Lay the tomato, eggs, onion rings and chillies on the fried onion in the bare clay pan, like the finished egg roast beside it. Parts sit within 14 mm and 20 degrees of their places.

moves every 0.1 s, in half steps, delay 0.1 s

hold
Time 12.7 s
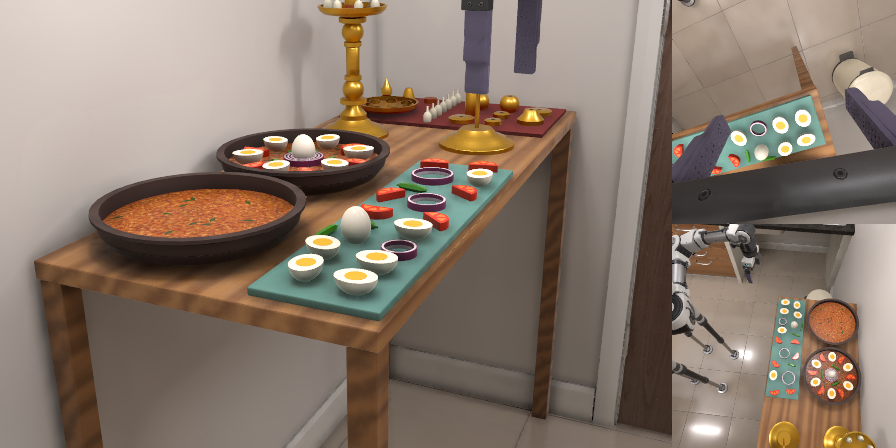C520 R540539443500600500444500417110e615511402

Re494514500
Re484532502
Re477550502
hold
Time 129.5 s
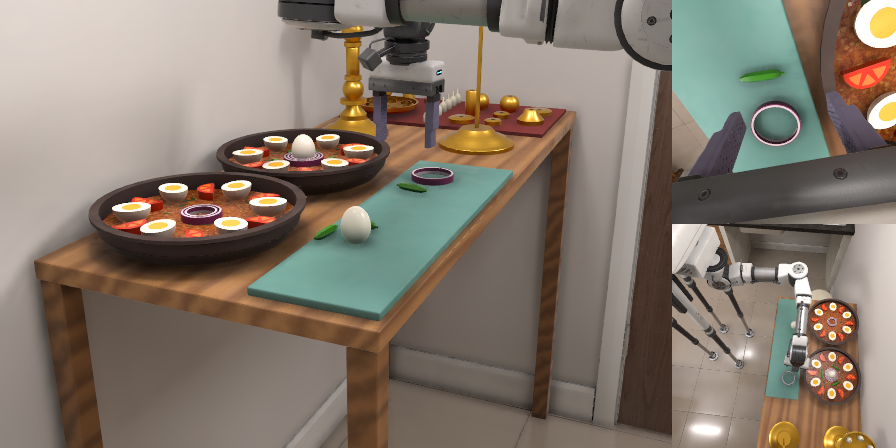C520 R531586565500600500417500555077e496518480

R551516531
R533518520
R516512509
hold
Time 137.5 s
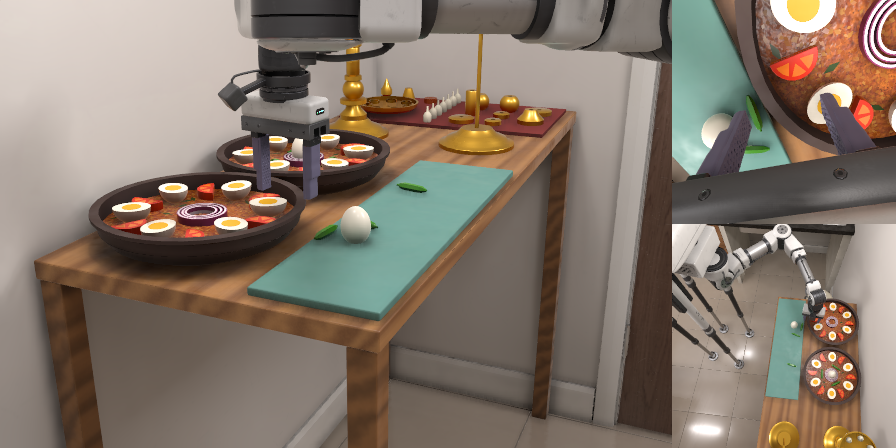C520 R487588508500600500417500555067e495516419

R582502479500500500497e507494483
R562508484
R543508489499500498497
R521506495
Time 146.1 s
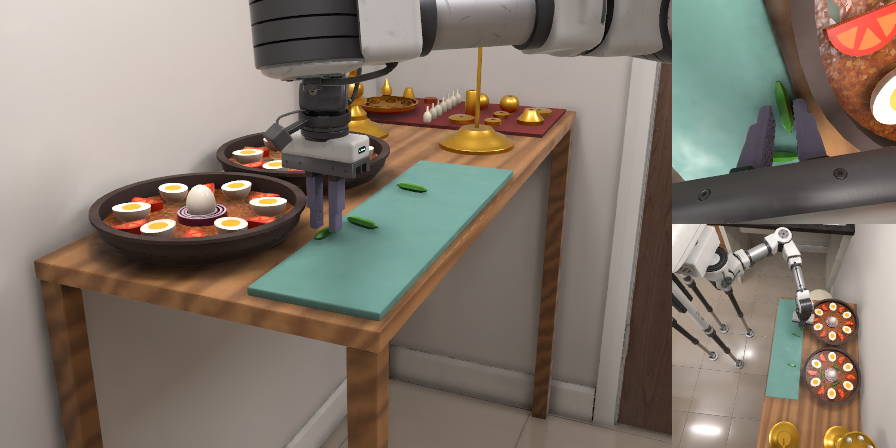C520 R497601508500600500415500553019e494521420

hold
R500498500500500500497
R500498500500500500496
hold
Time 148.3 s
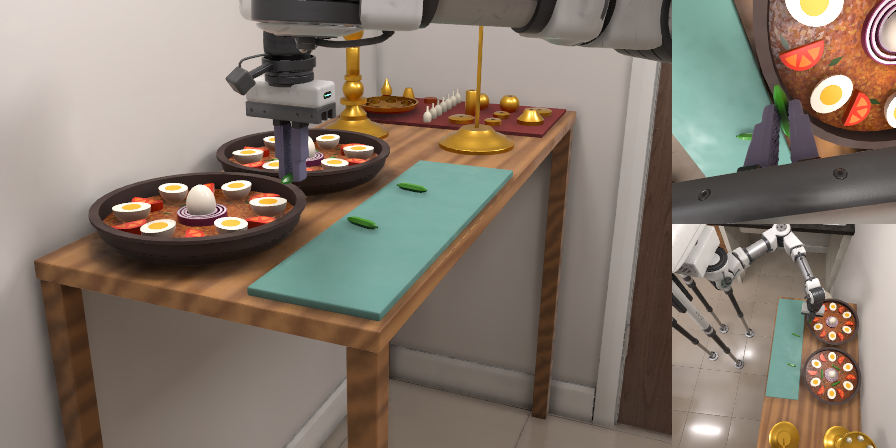C520 R483583509500600500413501550011e495513420

R424534508501492502500
R446546504501492502500
R469546502501494502500e497520510
R488536502501494502500
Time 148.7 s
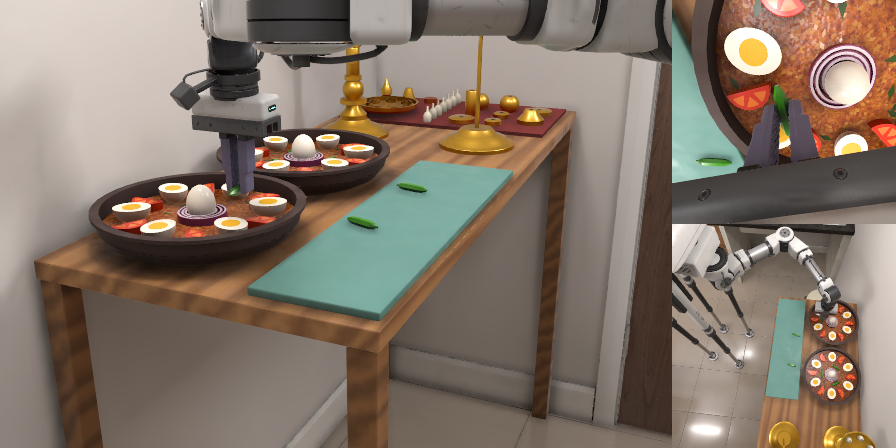C520 R467589511501600500411501545011e493518425

R496518501
R500506500
hold
hold
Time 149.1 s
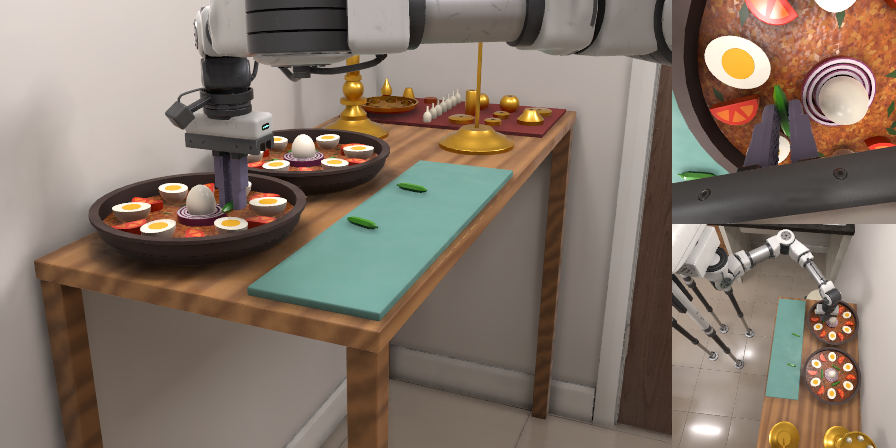C520 R465593511500600500410500543011e493520426

R499516498
R501530497
R501526497
R499514498500500500510
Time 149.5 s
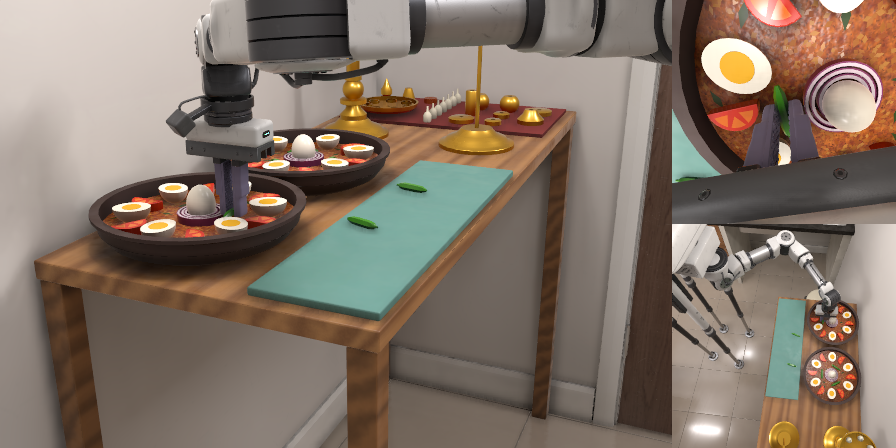C520 R465598511500600500410500543011e493522426

R500504500500500500505
hold
hold
R500500500
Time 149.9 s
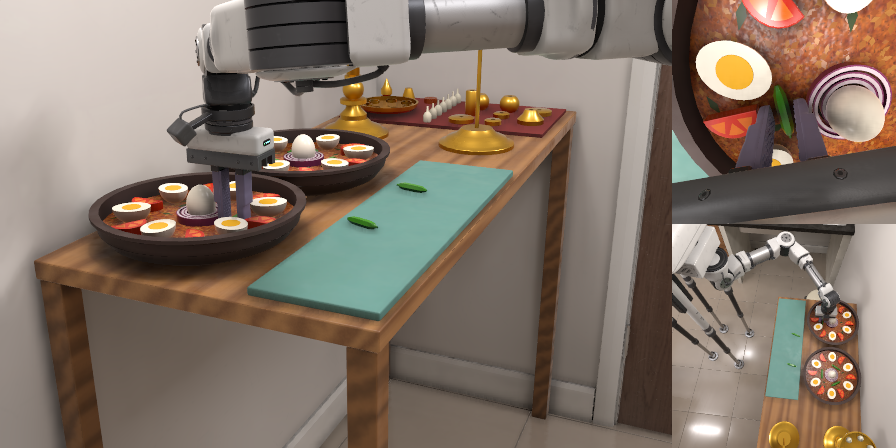C520 R465598511500600500410500543021e493523426

hold
R500498500
R500486500
R500470500500498500500
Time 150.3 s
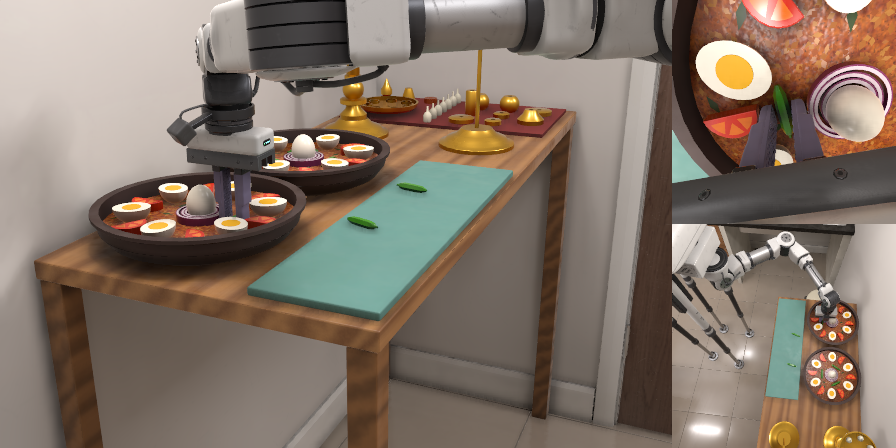C520 R465598511500600500410500543016e493523426

R506454504500492500500
R517448511500484500500e499468504
R540456528500474500500e498466513
R562472542500466500500e496476525
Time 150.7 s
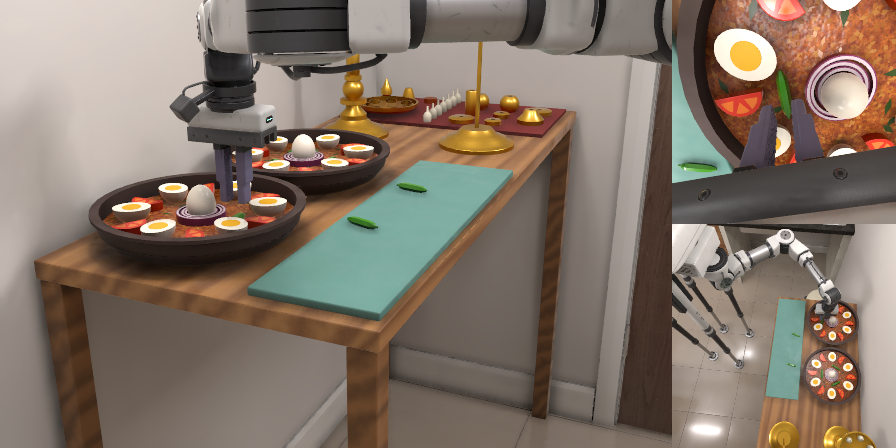C520 R467590512500600500407500537016e493518426

R573486550500462500500e494492532
R576492552500462500500e493496541
R576498552500462500500e494496542
R574500552500462500503e495494551
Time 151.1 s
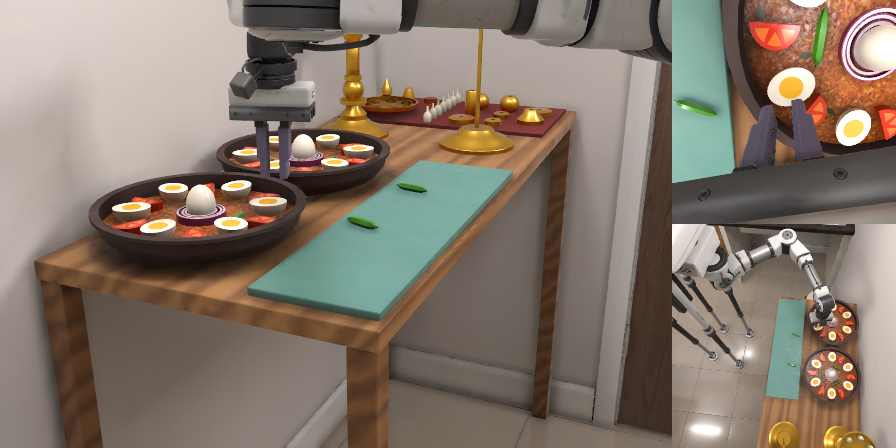C520 R483585523499600500400499508016e491515435

R576500554501462497500e496494554
R576500554501462497500e497496552
R576500552500462500500e499500556
R576500552500462500500e501502561
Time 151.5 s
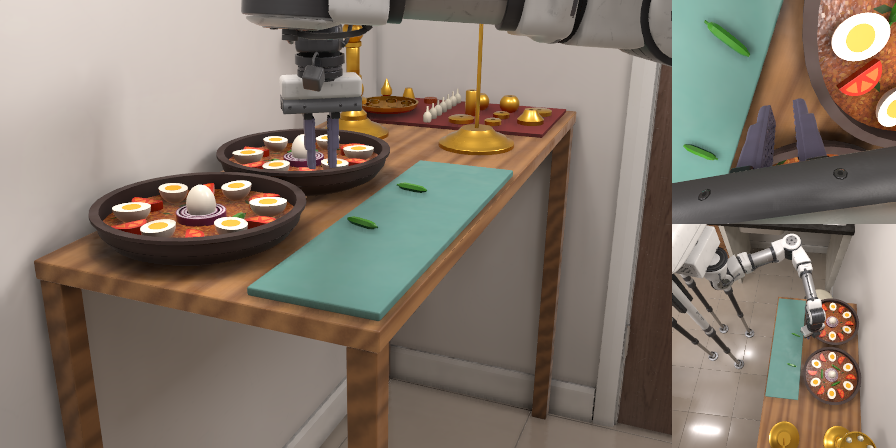C520 R497585533500600500401500483019e491514444

R576500552500462500500e502500561
R576500552500460500500e506500564
R576502552502460499500e508500565
R573504550502462499500
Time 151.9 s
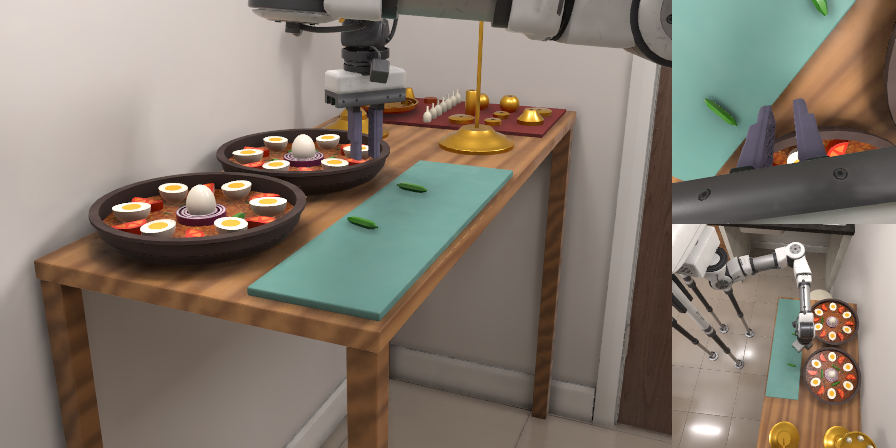C520 R514585544500600500410500456019e491514458

R565506545500462500500
R556512538500462500500
R540514528500462500500
R525516517502464499500
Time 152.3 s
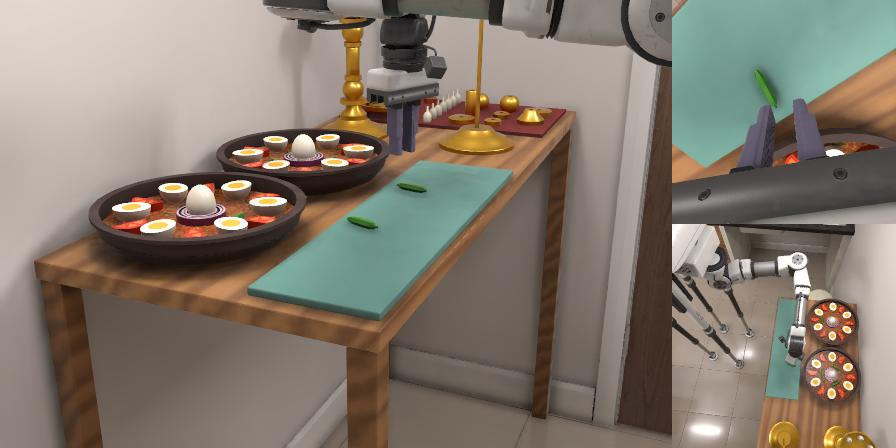C520 R528587554500600500426500432019e494515471

R511510507502478499500
R503504501
hold
R500500500500500500500
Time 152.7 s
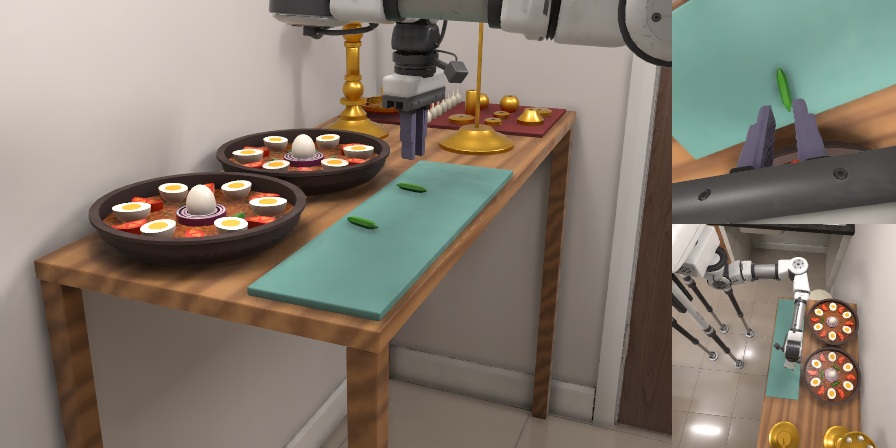C520 R531589556500600500439500421019e494517474

hold
R500504500
R498522501e502504506
R498544501e503512508
R498552501e500526506
R498550501e499528504
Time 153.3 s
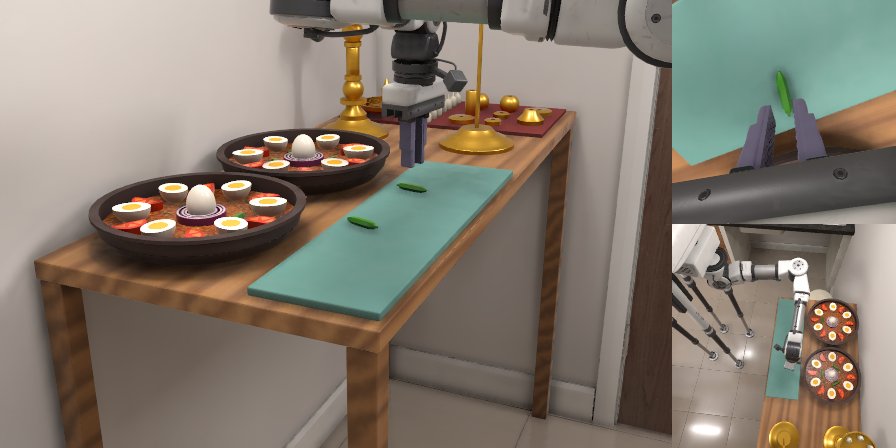C520 R531594556500600500439500421019e495518475

R500538500
R502526499
R500510500
hold
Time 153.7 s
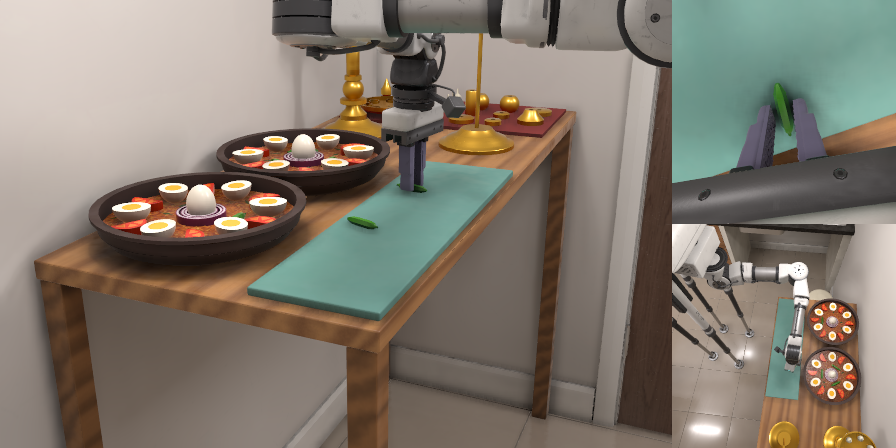C520 R531602556500600500439500421019e495523476

hold
R500500500500500500497
R500500500500500500496
hold
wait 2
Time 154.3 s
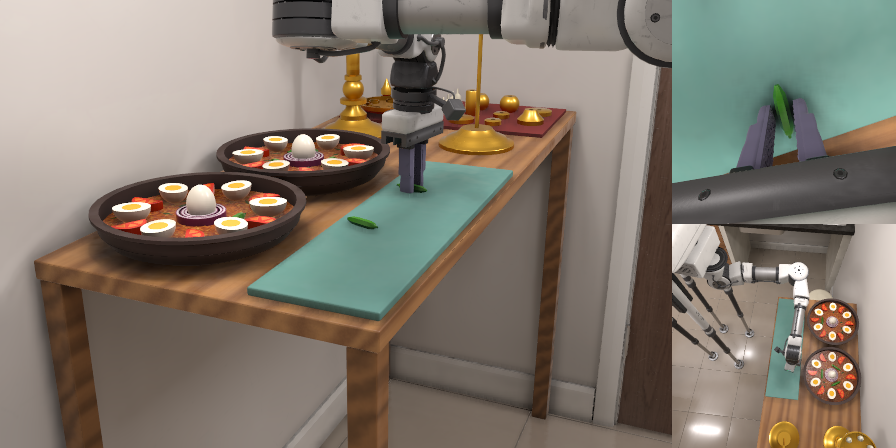C520 R531603556500600500439500421019e495523476

R500500500500500500497
hold
R500500500500500500497
hold
hold
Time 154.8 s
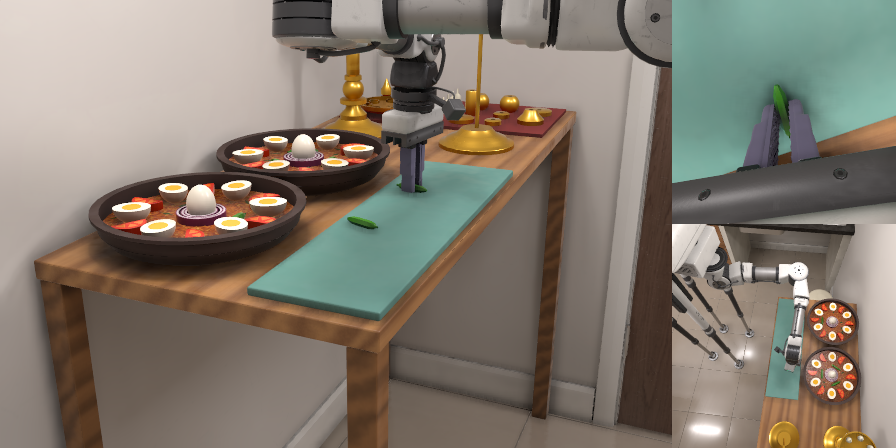C520 R531603556500600500439500421011e495523476

R500498500500500500496
R498486501500500500508
R496472499
R488454496500492500500
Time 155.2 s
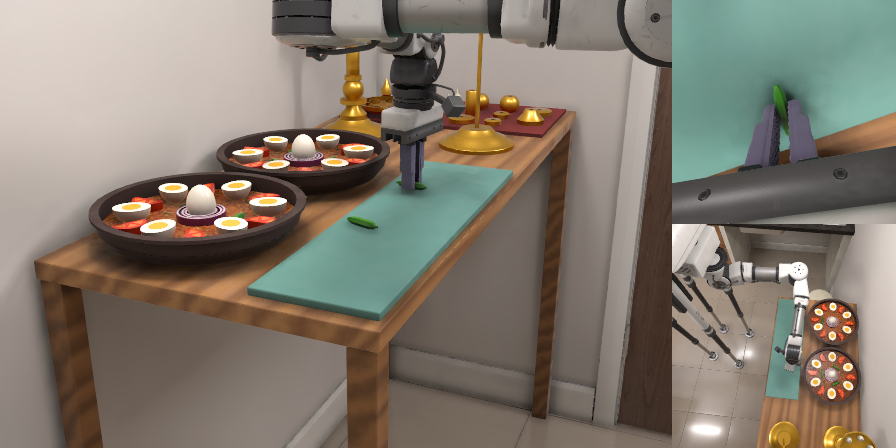C520 R530601556500600500439500421010e495523475

R474440492500482500500e495466479
R445438483500478500500e491460463
R420444473500478500500
R402460469500478500500
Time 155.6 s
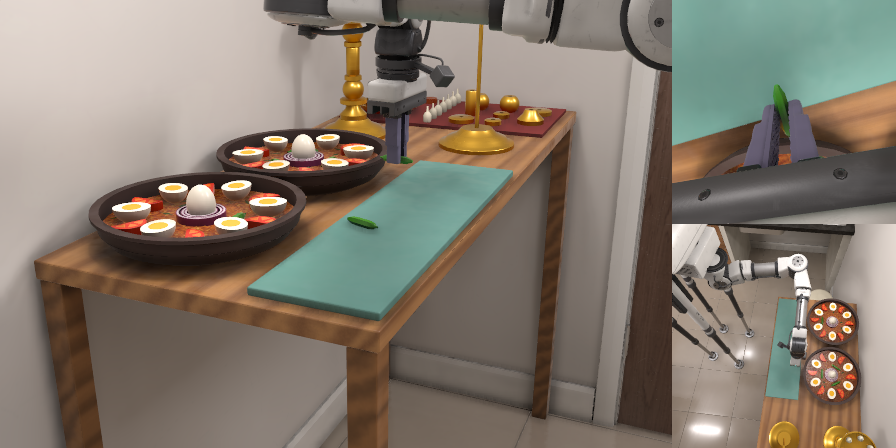C520 R519587553500600501451500413011e493515467

R394482465499478498500
R391494467498478501500e492494448
R390500465498478501500e495492455
R391500467500478500500
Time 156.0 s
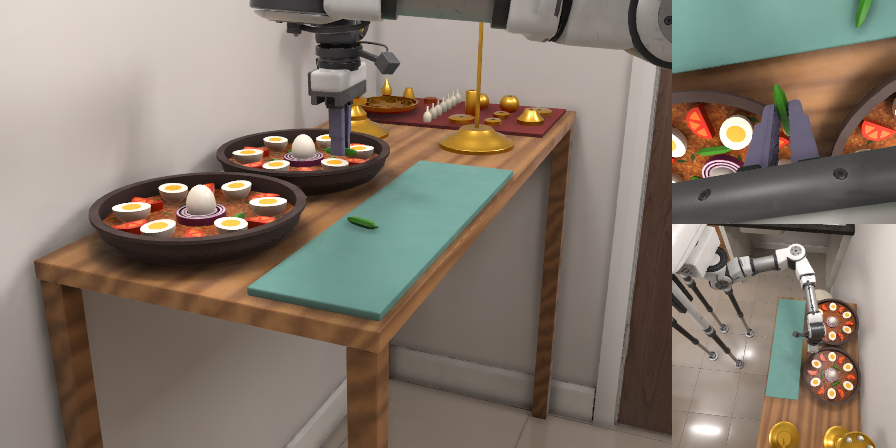C520 R499585546500600500464500407011e491514458

R390500465500478500500
R390500465501478502500
R391500467501478502500e499500479
R392502466500478500500
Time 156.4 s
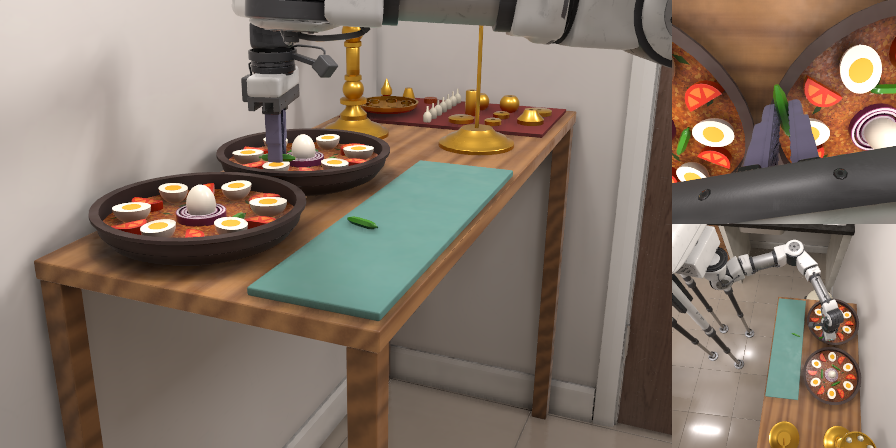C520 R476585539500600500480500402011e490515451

R395504467500478500500
R412520472500478500500
R431534478499478503500
R460540489499478503500e500516511
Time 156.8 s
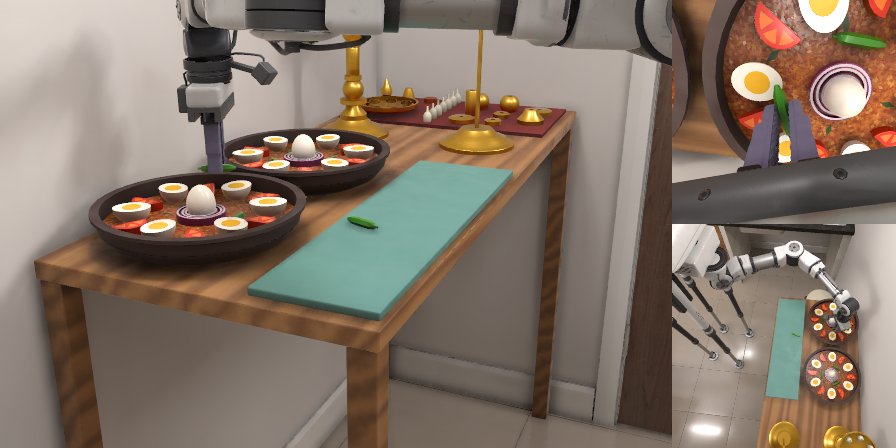C520 R455587532501600500496500400011e490518449

R483536495501480502500
R497520499500488500500
R500508500
hold
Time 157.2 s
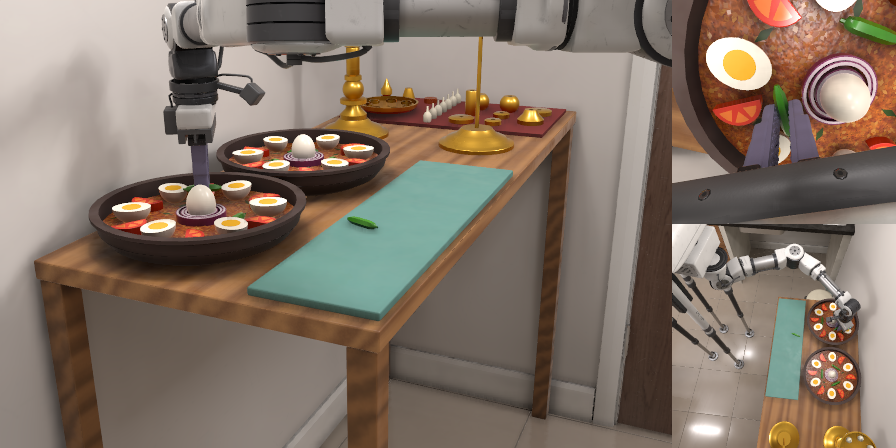C520 R451593531500600500508500400011e490521451

R500500500
R500502500
R500514500
R501528502
R501526502
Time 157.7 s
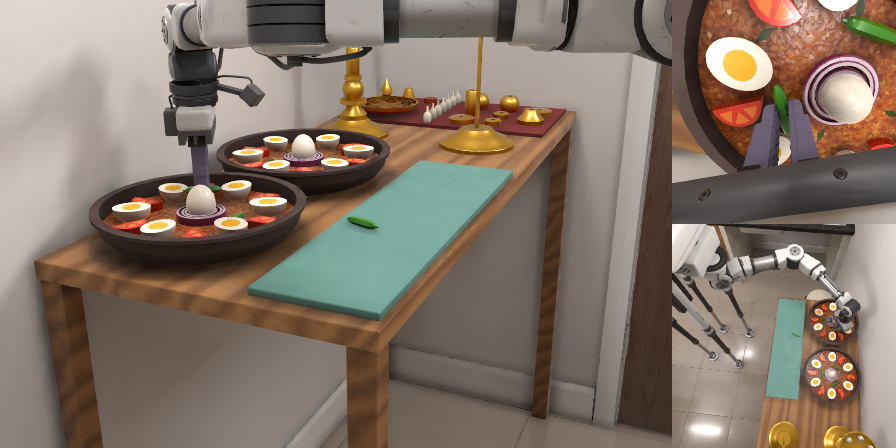C520 R451595531500600500508500400011e490522451

R500514500501500502510
R500504500501500502505
R500500500500500500500
R500500500
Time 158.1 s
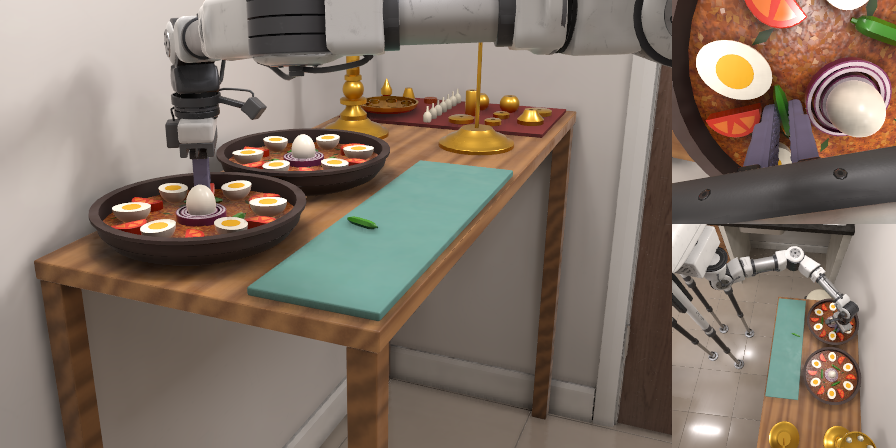C520 R451598531499600500508500400011e490524451

hold
hold
R500496500
R500484500
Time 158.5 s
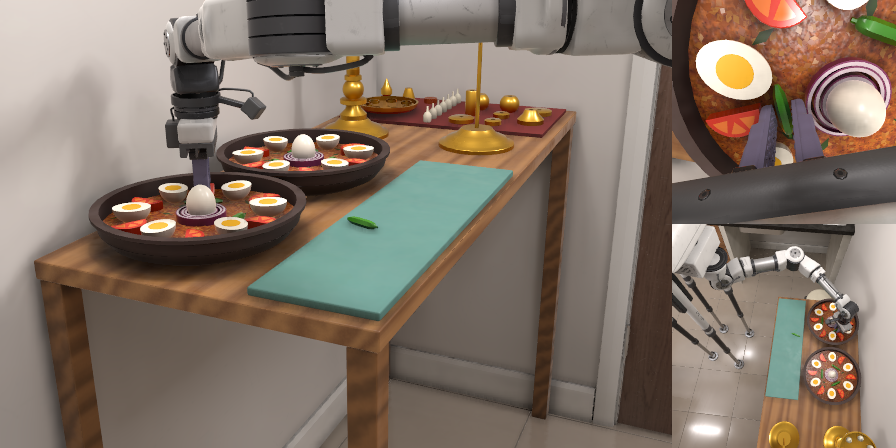C520 R451598531500600500508500400016e490524451

R504468499
R516454497500508500500
R531450493500518500500e500462477
R560466485500526500500
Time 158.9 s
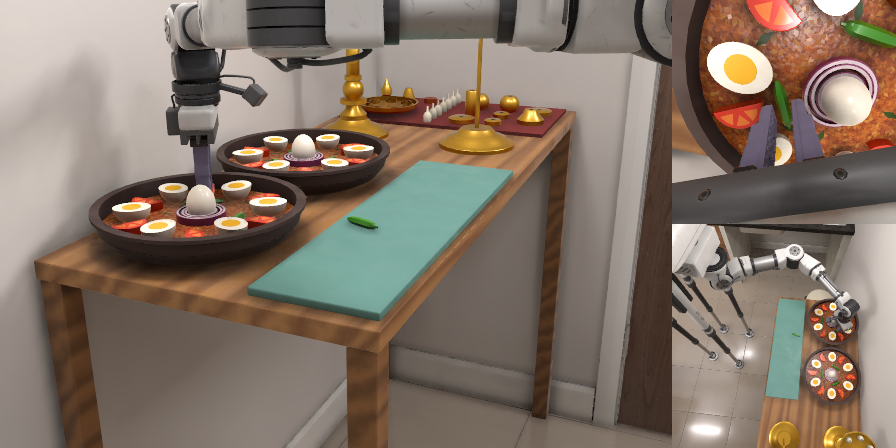C520 R453592531500600500506500400016e490521450

R587486476500530500500
R599498473500534500500e503490448
R599500475499534498500e504486458
R601502475499534498500e504490464
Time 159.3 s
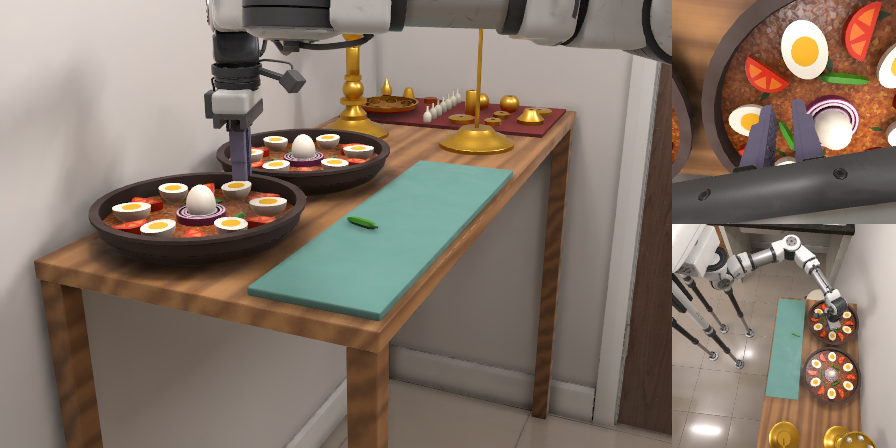C520 R469588527499600500484500401016e491516440

R601502475500534500503e505490466
R601500475500534500500
R599502473499534498500
R589502477499534498500
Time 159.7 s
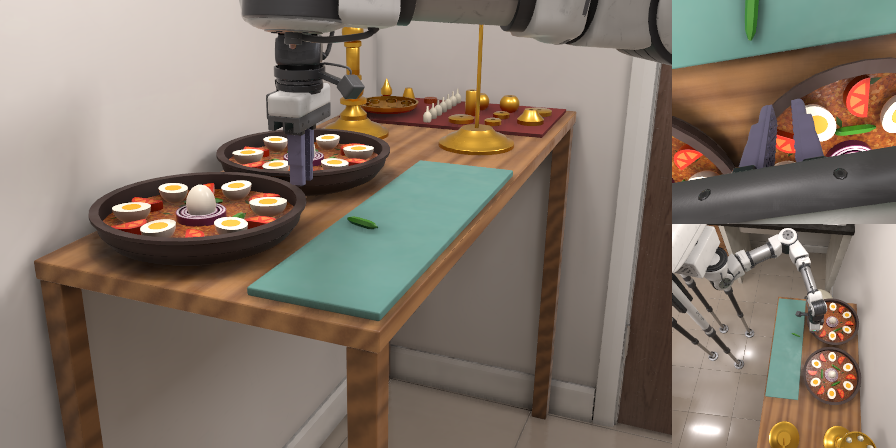C520 R491588521499600500460500408016e492513432

R576504481499534498500e502498493
R557506486499534498500e501494497
R539508490500532500500
R520504495500520500500
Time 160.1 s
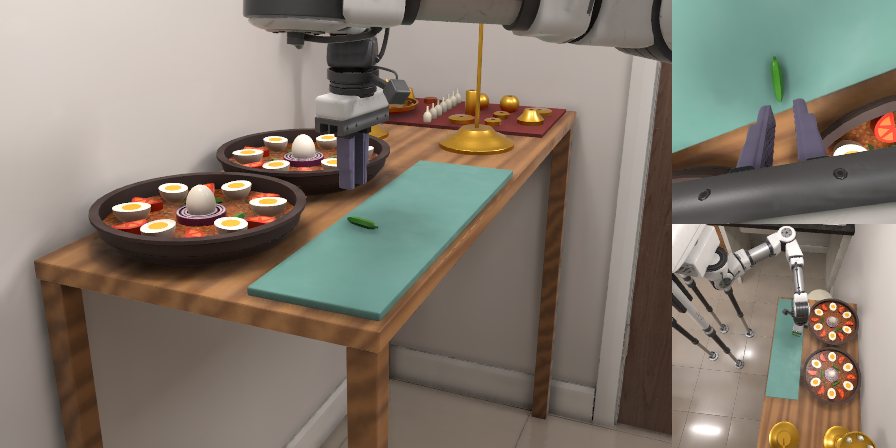C520 R509589517500600500435500424019e492513429

hold
R500500500
hold
R500504500
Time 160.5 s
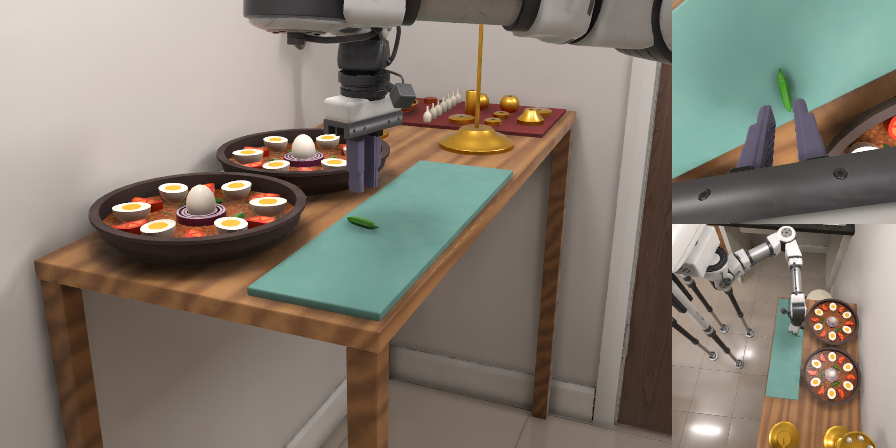C520 R510589516500600500431500428019e492513429

R498522501
R499542503
R499554503
R498552501
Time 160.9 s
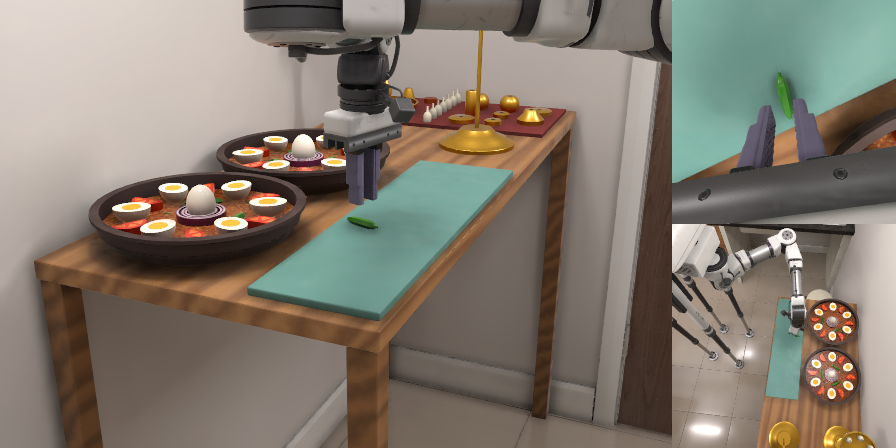C520 R510595516500600500431500428019e492516430

R500538500
R500524500e498508507
hold
R500504500
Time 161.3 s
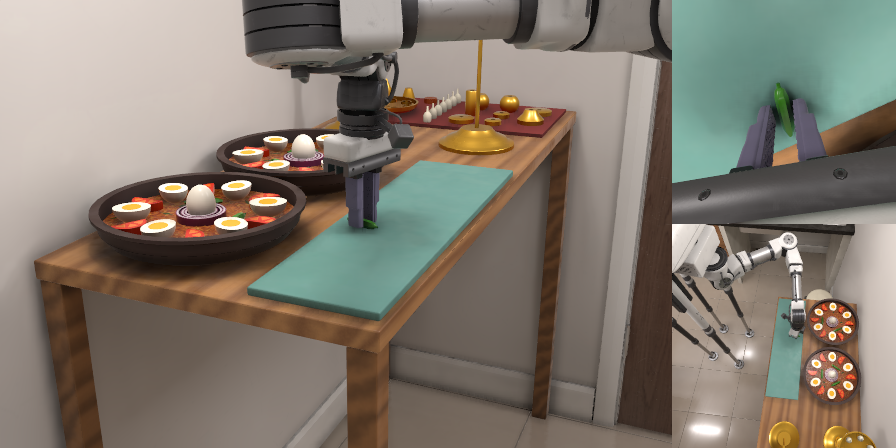C520 R510602517500600500431500427019e492521431

hold
R500500500500500500497
R500498500500500500496
hold
hold
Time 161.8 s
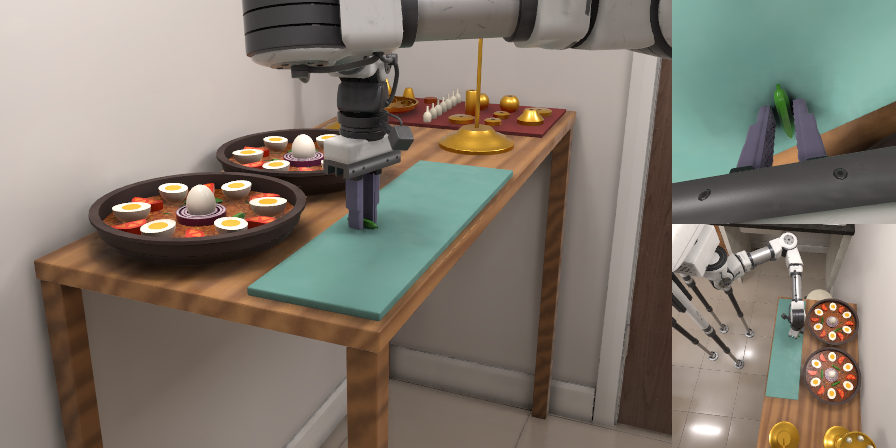C520 R510603517500600500431500427019e492521431

R500500500500500500497
hold
R500500500500500500497
hold
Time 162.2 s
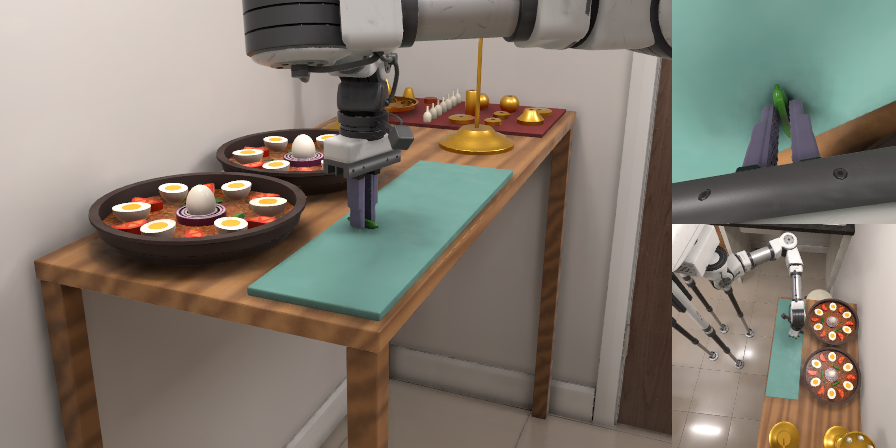C520 R510603517500600500431500427012e492520431

R500498500
R500488500500500500496
R500476500500500500508
R499456498
